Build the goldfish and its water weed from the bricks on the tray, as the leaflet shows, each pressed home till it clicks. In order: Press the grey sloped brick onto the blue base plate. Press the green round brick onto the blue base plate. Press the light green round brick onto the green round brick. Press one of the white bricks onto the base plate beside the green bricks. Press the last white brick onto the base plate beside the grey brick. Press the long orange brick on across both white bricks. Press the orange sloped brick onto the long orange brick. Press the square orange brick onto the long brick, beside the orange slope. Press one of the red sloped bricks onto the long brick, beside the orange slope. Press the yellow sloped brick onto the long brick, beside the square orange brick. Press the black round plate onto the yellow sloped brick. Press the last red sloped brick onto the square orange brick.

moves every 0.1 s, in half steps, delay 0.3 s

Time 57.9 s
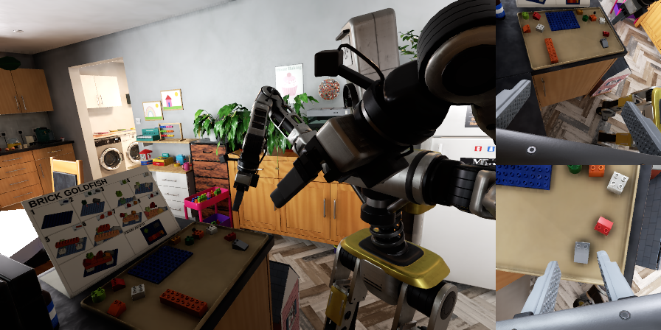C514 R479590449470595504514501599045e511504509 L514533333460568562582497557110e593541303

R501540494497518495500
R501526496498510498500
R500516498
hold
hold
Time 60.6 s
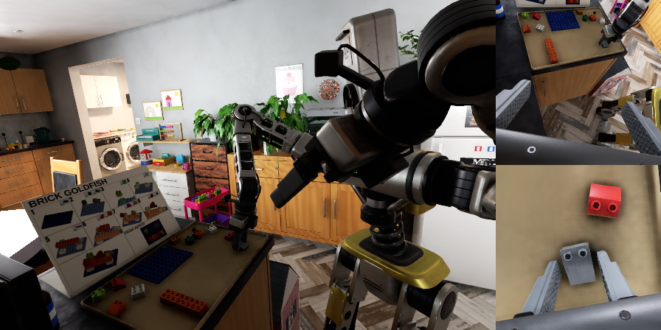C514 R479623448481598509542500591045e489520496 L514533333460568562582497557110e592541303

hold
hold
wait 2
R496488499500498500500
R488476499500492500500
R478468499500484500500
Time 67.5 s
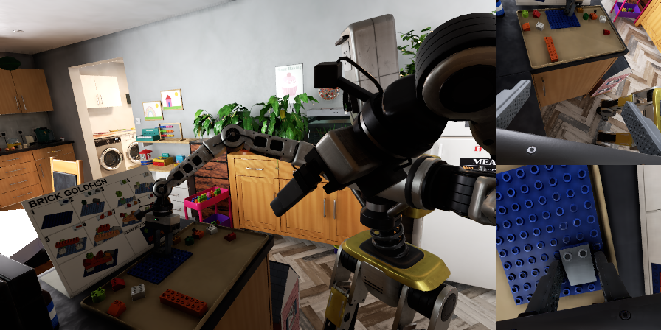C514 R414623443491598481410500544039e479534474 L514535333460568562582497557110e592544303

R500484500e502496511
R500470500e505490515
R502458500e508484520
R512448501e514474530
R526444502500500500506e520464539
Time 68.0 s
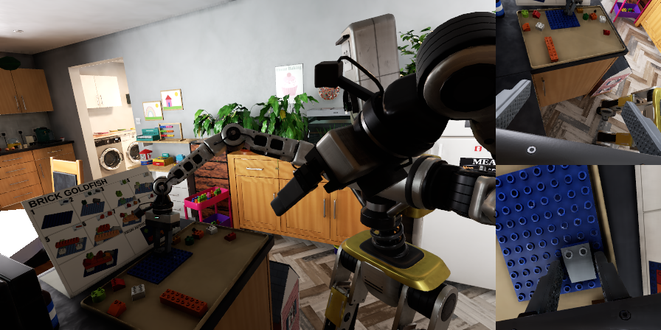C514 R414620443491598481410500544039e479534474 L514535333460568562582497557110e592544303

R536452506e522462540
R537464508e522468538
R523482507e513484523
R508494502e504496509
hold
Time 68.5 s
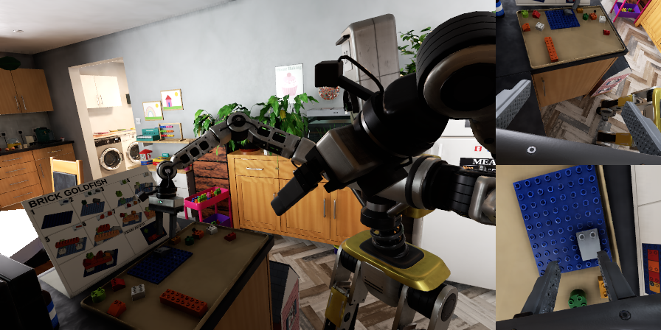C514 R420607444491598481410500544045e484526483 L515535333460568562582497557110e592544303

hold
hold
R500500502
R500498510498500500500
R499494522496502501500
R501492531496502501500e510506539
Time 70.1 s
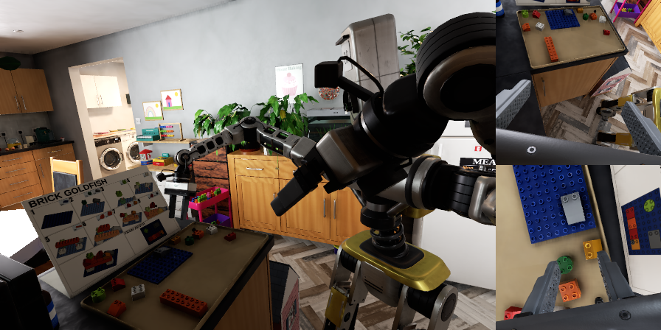C514 R424602464485592465411503546045e495534514 L514535333460567562582497557110e592544303

R515510497479496512500
R515510487479496512500
R514506481479496512500
R511502476481496512500e521582505
R508502475483496513500e519576498
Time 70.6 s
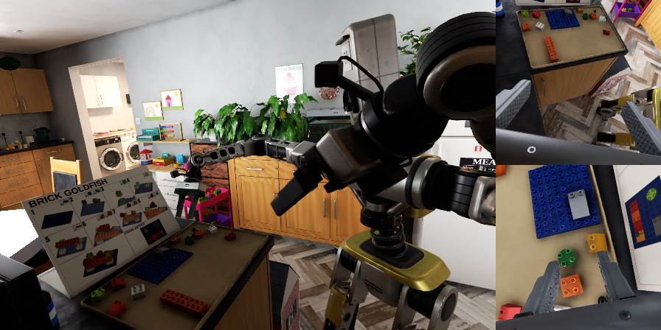C514 R429604468478582447410504543045e505554529 L514535333460567562582497557110e592544303

R506500473483496511500e516566493
R506498475486498509500e510556490
R505496479490498508500e508544490
R503498484493498505500e506528493
R502498490495500503500e503518495
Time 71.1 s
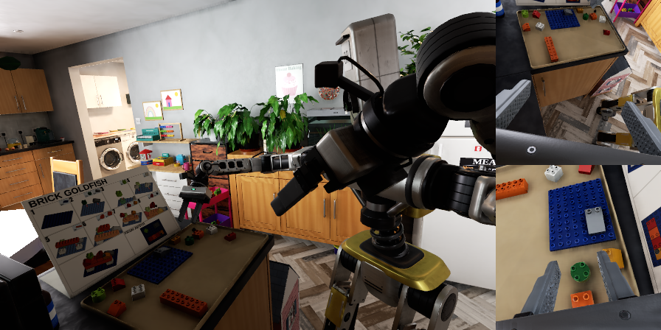C514 R432605461472569433408502539045e511575530 L514535333460568562582497557110e593544303

R501500496
hold
hold
R500500500500502500500
R500502500500508500500
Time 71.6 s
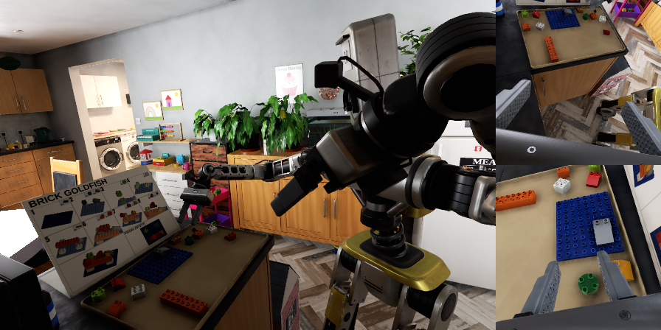C514 R432605458470563428408500539045e513583528 L514535333460568562582497557110e593544303

R498512502500516500500
R498520502500524500500
R498528502500530500500
R498534502500530500500
R498536502500526500500
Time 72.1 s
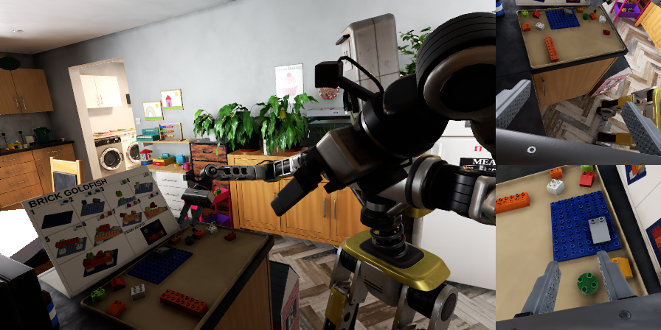C514 R432606458464563431411500546045e514583529 L514535333460568562582497557110e593544303

R500534502500520500494
R500528502500512500500
R500526500
R500526500
R500528500500500500500
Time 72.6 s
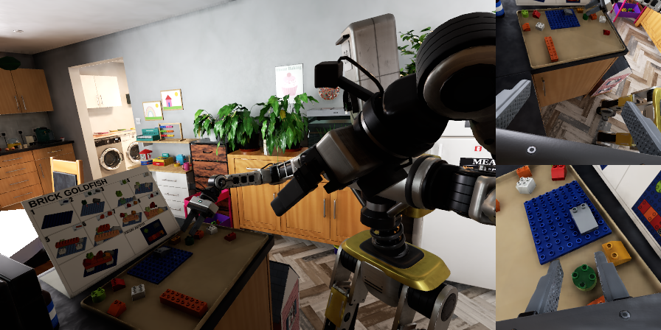C514 R432615458449563441424500565039e519587530 L514535333460568562582497557110e593544303

R500524500
R500518500
hold
hold
R500500500
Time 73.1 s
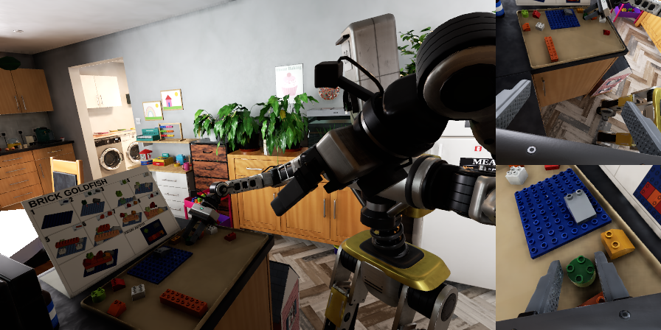C514 R432621458449563442425500566039e521590529 L514535333460568562582497557110e593544303

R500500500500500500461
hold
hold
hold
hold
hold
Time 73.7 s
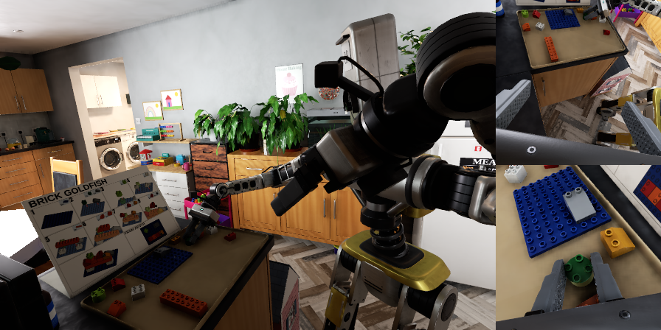C514 R432622458449563442425500566030e521590529 L514535333460568562582497557110e593544303

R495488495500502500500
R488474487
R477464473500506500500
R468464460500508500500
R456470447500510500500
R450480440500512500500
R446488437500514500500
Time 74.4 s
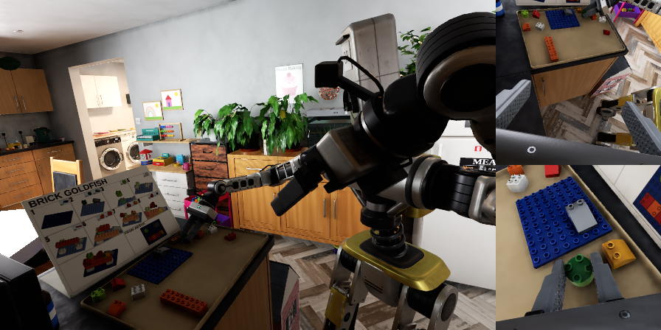C514 R429618455447563443427500568030e517588528 L514535333460568562582497557110e593544303

R445496435500514500500
R445498433500514502500
R447500433500514502500
R452500438500512500500
R459500446500510500500
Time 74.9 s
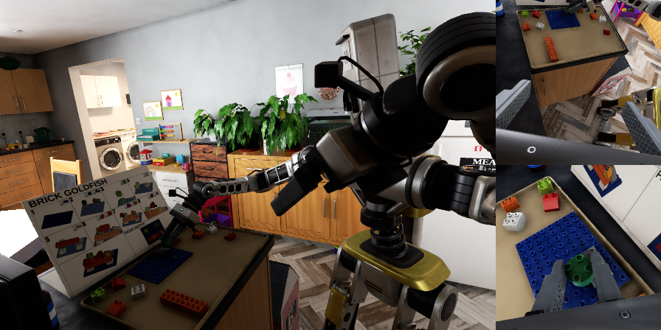C514 R416613439442564450435500576030e501591514 L514535333460568562582497557110e593544303

R468504460498508502500
R479510475500506502500
R488516487500504500500
R497520495
R500518500
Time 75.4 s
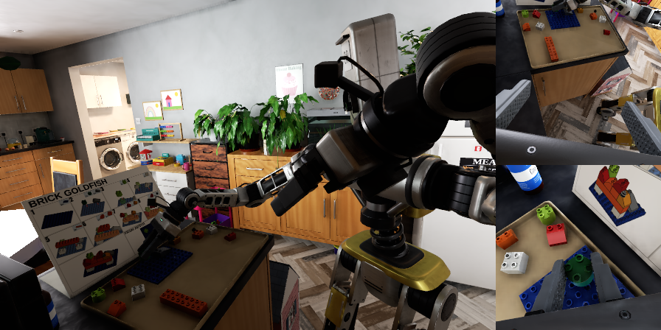C514 R404613424436563456443500582030e492597494 L514535333460568562582497557110e593544303

R500514500
R500506500
hold
hold
R500504502
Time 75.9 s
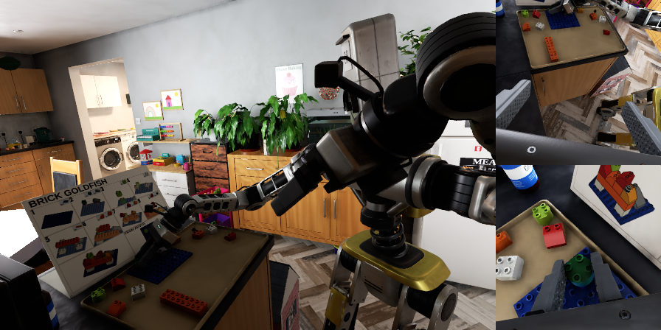C514 R402617423436563457444500583030e492598491 L514535333460568562582497557110e593544303

R498506502
R498508502
R500506500
R500508500
R500508500
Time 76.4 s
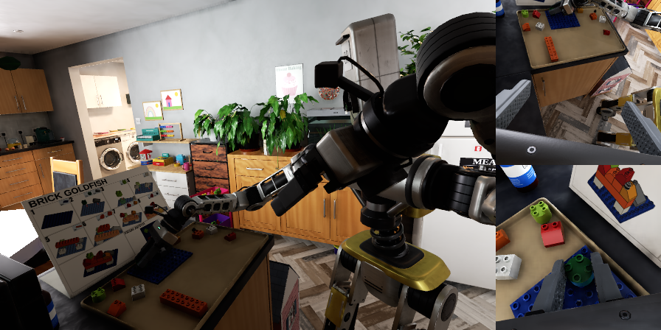C514 R402618423436563457444500583030e492598491 L514535333460568562582497557110e593544303

R500510498
R500514500500502498500
R500520500503500497500
R500524500503500495500
R500526500
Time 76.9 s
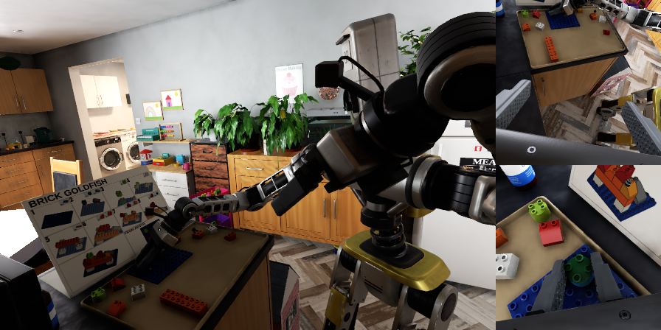C514 R402620423435562457444500583030e493599491 L515535333460568562582497557110e593544303

hold
hold
R502510500500500498500
R502500500500500500510
R502498500500500500509
R500494500
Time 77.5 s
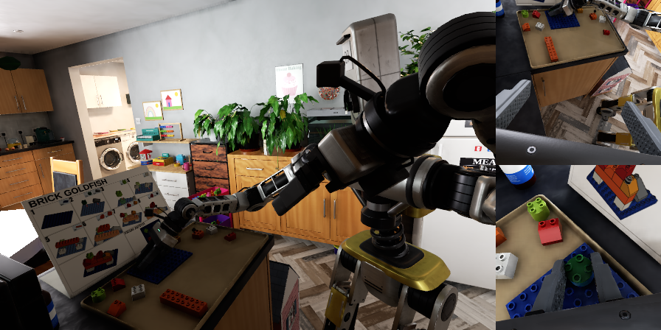C514 R402620423435563457444500583030e493599491 L515535333460567562582497557110e593544303

hold
R500498500
R500488500
R498476498
R492468488
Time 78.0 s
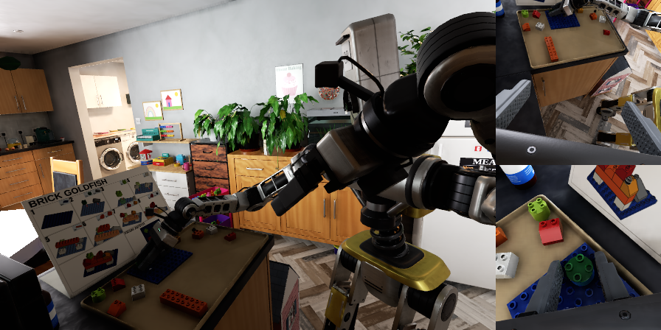C514 R402620423435563457444500583039e493599491 L514535333460568562582497557110e593544303

R485468476500498502500
R476476460500496502500
R469486446498496502506
R462494432497494503500
R457498427497492503500
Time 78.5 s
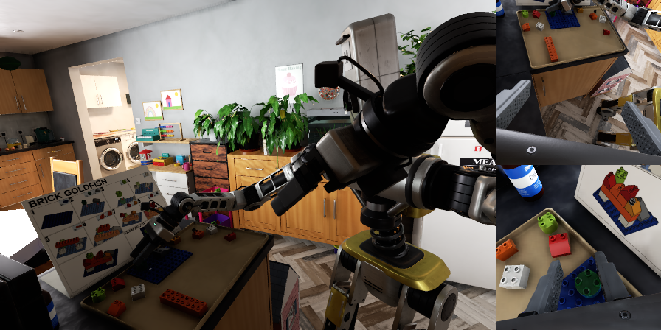C514 R400613419435562456444500583039e490597489 L514535333460568562582497557110e593544303

R457500427497494503500
R460502432497494503500
R468508448
R478510462500498502500
R486510479500498502500
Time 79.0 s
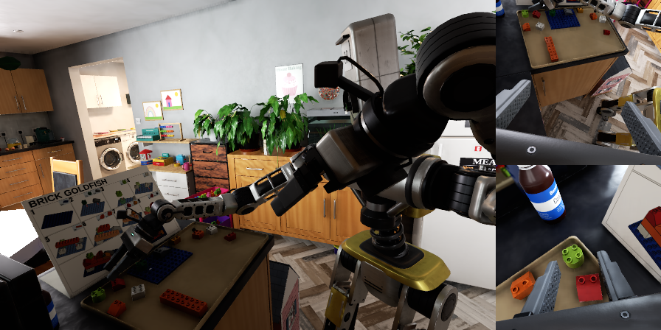C514 R389612401437560451439501579045e484591470 L514535333460568562582497557110e593544303

R494508490
hold
hold
hold
R498500502500504500500
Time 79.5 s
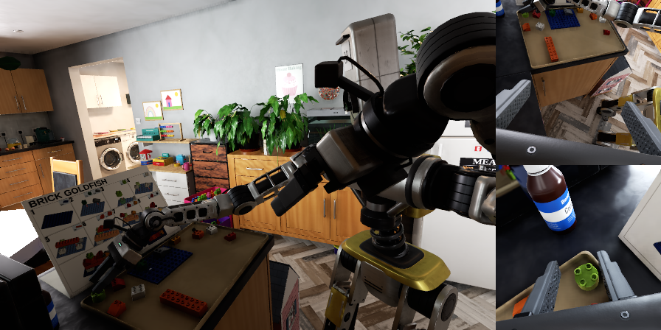C514 R385615393437559449437500578045e482586458 L514535333460568562582497557110e593544303

R498500502500506502500
R498500500499512504500
R497504503497518503500
R497504503497522503500
R497506503497524503500
R498506502497522503500
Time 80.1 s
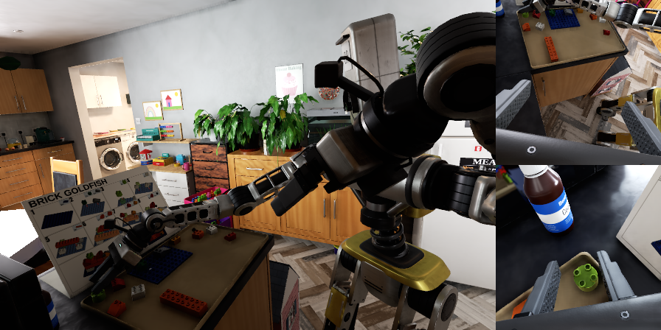C514 R385615394434558452441500581045e482587458 L514535333460568562582497557110e593544303

R498506502500516502500e501502494
R498504500500510502500
R498506502e497496503
R502514500e497496505
R500516502e497496503
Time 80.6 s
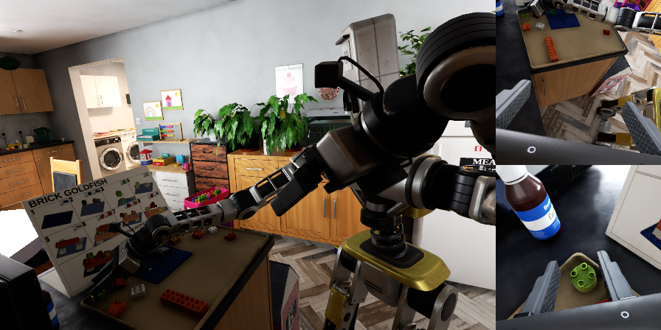C514 R384616394424555464457500591045e484589456 L514536333460568562582497557110e593544303

R500516500e500498502
R500514500e498498502
hold
hold
hold
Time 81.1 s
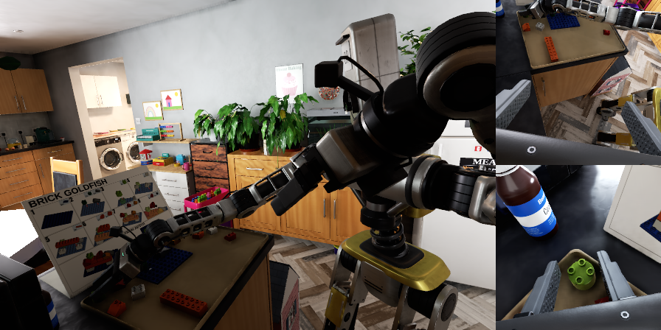C514 R384619394423554466459500591045e483589457 L514535333460568562582497557110e593544303

R500500500500500500460
R500500500500500500460
R500500500500500500469
hold
hold
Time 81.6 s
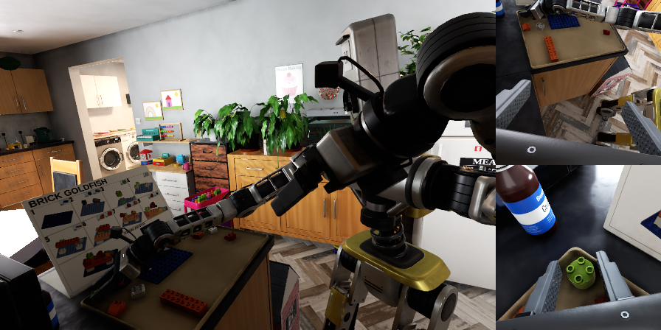C514 R384620394423554466459500591030e483588457 L514535333460568562582497557110e593544303

hold
R500488500
R502474502
R508460512500498500500
R515458524500496500500
R526462542500492500500
R537470557500490500500
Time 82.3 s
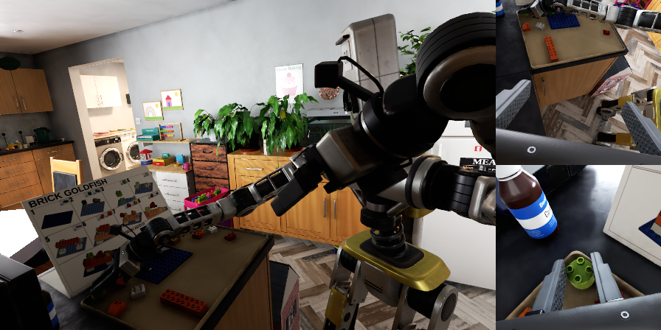C514 R384616395423554466459500591030e483588458 L514535333460568562582497557110e592544303

R546482569500488500500
R551494575500486498500
R548500572500486498500
R541502564500488500500
R531504548500492500500
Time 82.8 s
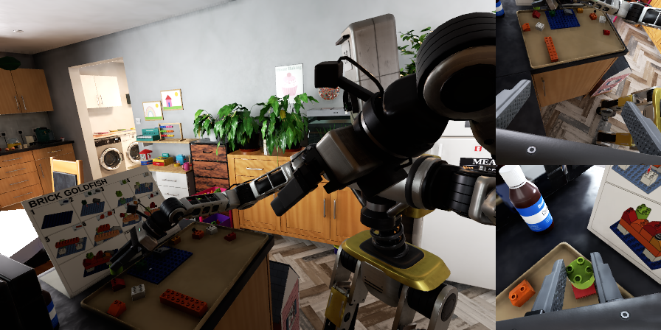C514 R393608409426554460452500588030e484590478 L514535333460567562582497557110e592544303

R520504531498494500500
R509508516
R503510507
R502512502
R500508500
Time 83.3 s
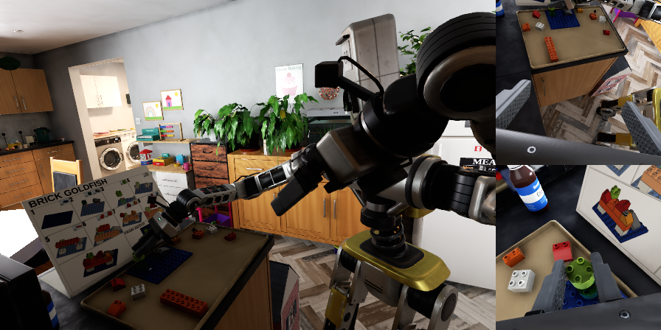C514 R402609422430554453445500583030e490590499 L514535333460567562582497557110e593544303

hold
hold
hold
R500504502502498500500
R500508502
R500508502500498500500
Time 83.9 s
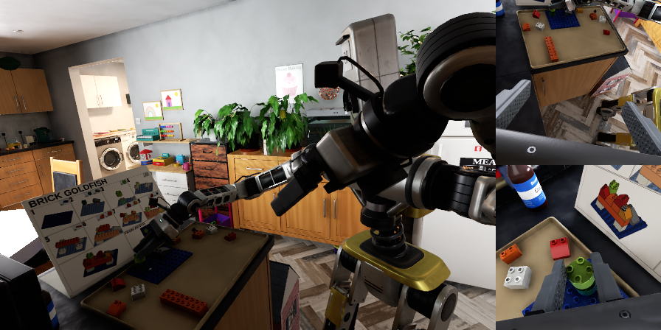C514 R402611423430554453445500583030e491590500 L514535333460568562582497557110e593544303

R500506500
R500506500
R500508500
R500510500500500498500
R500514500503500497500
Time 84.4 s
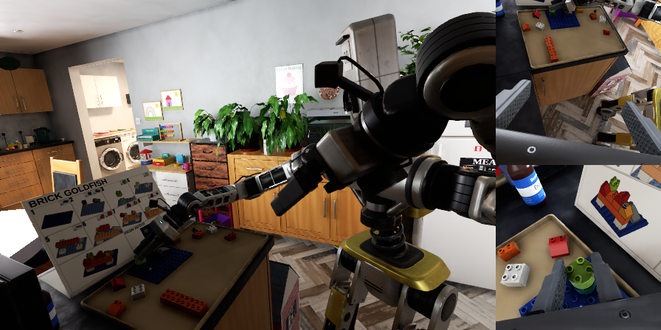C514 R402612423431554452443500582030e491590500 L514535333460568562582497557110e593544303

R500520500
R500524500503500495500
R500524500
R500520500
hold
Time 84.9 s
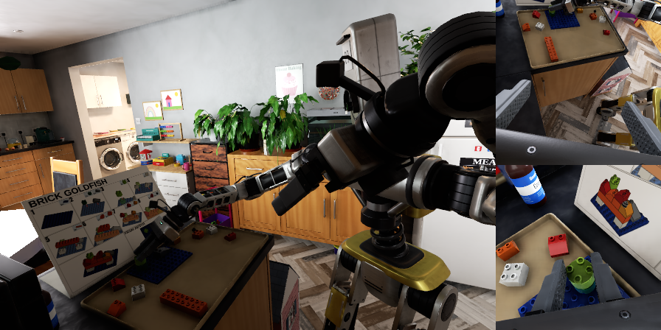C514 R402613423431554453444500583030e491590499 L515535333460567562582497557110e593544303

hold
R500510500502500498500
R500500500500500500510
R500498500500500500509
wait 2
R502498498
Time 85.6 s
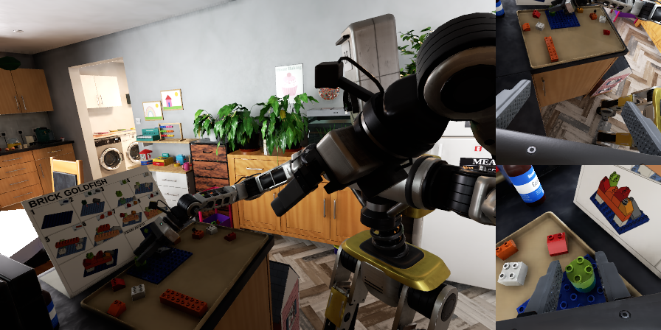C514 R402614423431555453444500583039e491591499 L514536333460568562582497557110e593544303

R503490497
R502482492
R505476479500504498500
R512480462503506497506
R519488441505510495500
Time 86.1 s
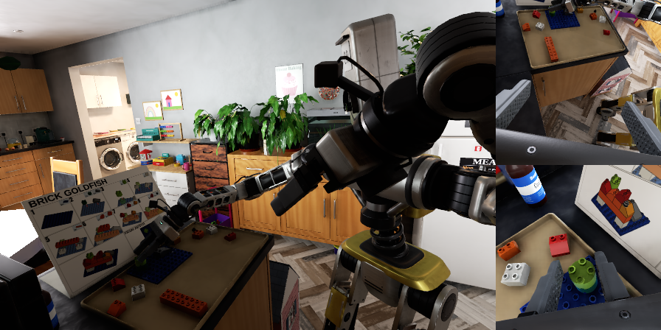C514 R402612422431555453444500583039e491590499 L514535333460568562582497557110e592544303

R522496427506512493500
R526508420504512493500
R524516426504512493500
R520522439503510495500
R514524456503508497500
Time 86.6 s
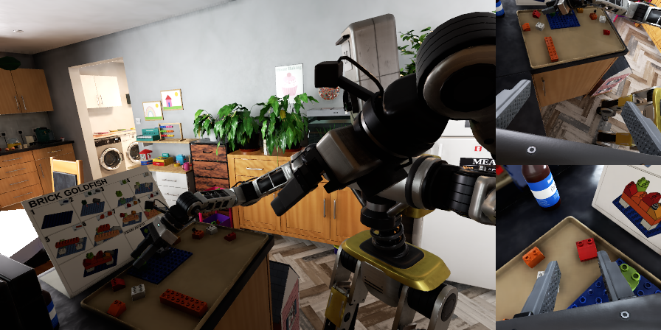C514 R407609408430559460450500587045e487592489 L514535333460568562582497557110e592544303

R509522475
R505514489500502498500
R501508496
hold
hold
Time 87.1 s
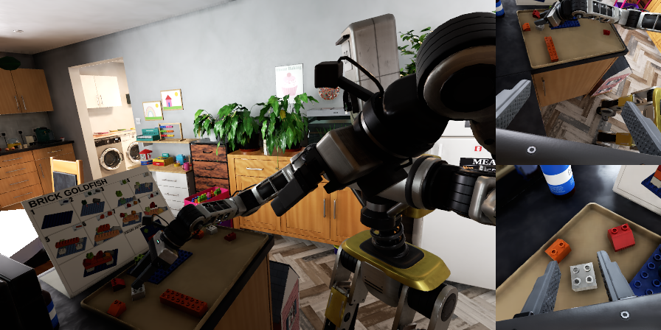C514 R411614396430563467457499590045e486595474 L514535333460568562582497557110e592544303

hold
R498508502500502500500
R496518501
R498528502500502500500
R498528500
R500524500
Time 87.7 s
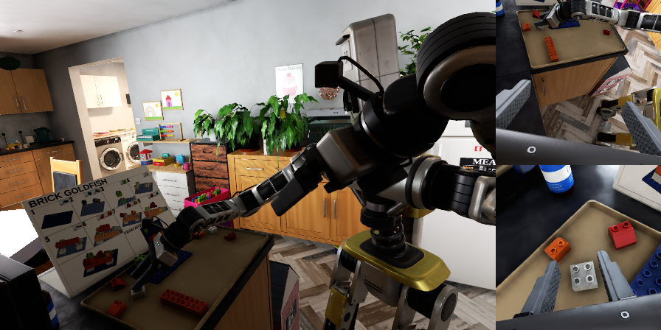C514 R411616396430563467458500591045e487596474 L514535333460568562582497557110e592544303

R500516500
R500510500
hold
hold
R500500500498500500460
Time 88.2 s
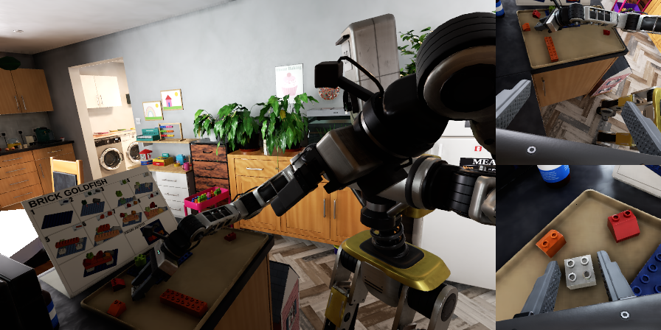C514 R410622396429563468458500591045e488598473 L514535333460568562582497557110e593544303

R500500500498500500460
R500500502500500500460
hold
hold
hold
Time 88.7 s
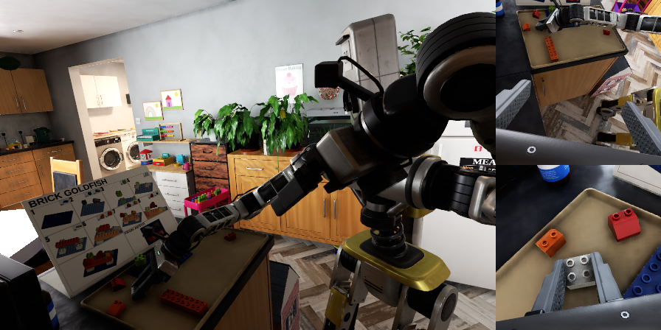C514 R410622396430563467458500591030e488598473 L514535333460568562582497557110e593544303

R502488502500498500500
R503476507500492502500
R505470513500486502500
R507472522500478500500
R510482529500470498500
R511492533500466498500
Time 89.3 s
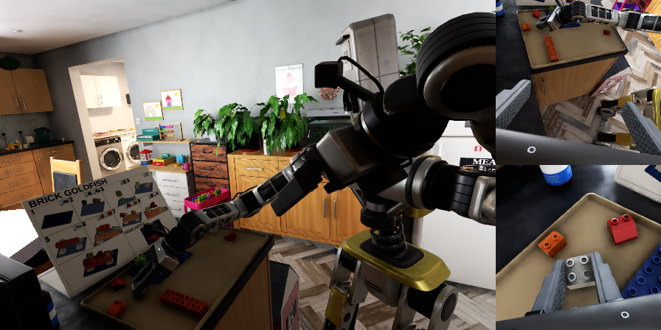C514 R411619397430563465455500589030e488597475 L514535333460568562582497557110e593544303

R513498534500464500500
R513498536500464500500
R513500536500464500500
R513500536500464500500
R512500531500466500500
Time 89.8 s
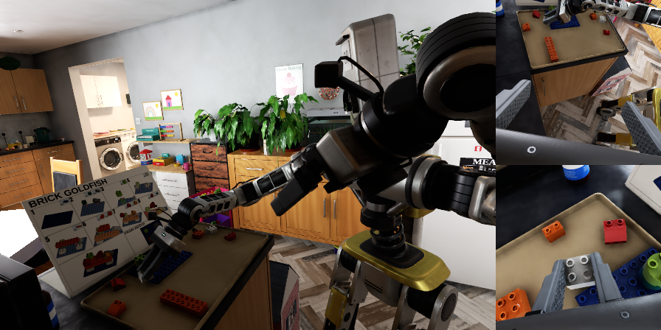C514 R414616405444563447431500573030e488593489 L514535333460567562582497557110e592544303

R511500527500470500500
R508502520500478500500
R505504513500484500500
R503508507
R502510502
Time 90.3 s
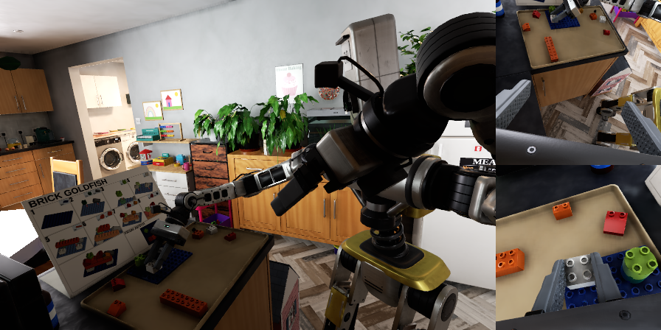C514 R416615414462563432413500549030e490588500 L514535333460568562582497557110e593544303

R500510500
R500508498
hold
hold
hold
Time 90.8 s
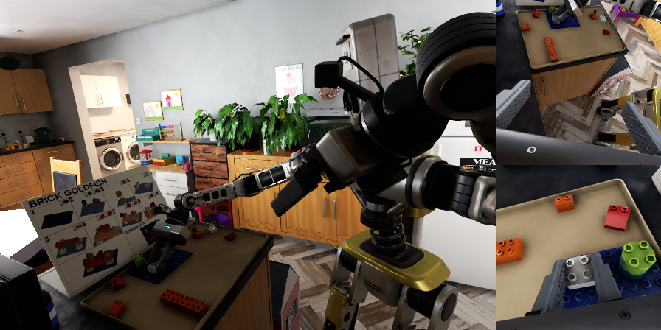C514 R417618415465563430410500545030e490588501 L514535333460568562582497557110e593544303

R500502500
R500506500500498498500
R500508500
R500506500500500500500
R500506500
R500508500
R500510500
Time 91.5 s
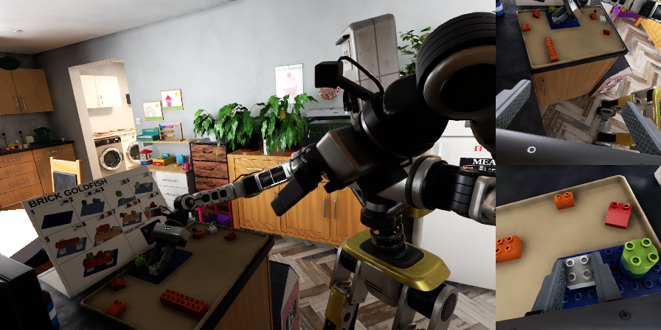C514 R417619415466563430410500544030e490588500 L514535333460568562582497557110e593544303

R502514500502500498500
R500520500505500497500
R500526500
R500526500505500497500
hold
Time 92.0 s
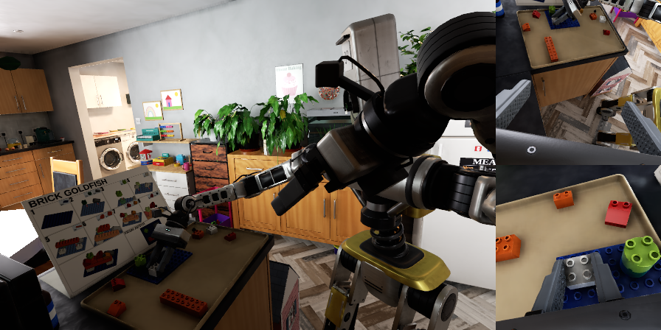C514 R417620415465563430410500544030e490589500 L515535333460568562582497557110e592544303

hold
R502510500502500498500
R502500500500500500510
R502498500
hold
hold
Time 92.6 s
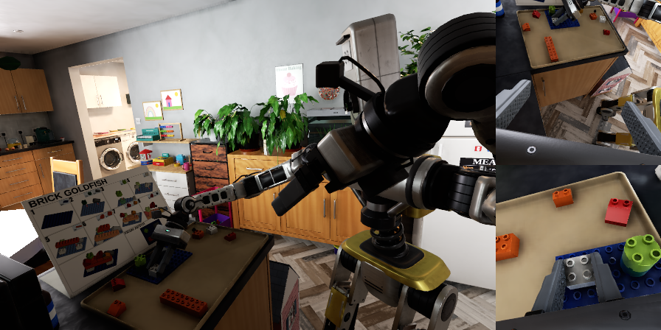C514 R417621415466563431410500544030e490589500 L515536333460568562582497557110e593544303

R500498502
R501488504
R505476507
R510468521500504500500
R519468537500506500505
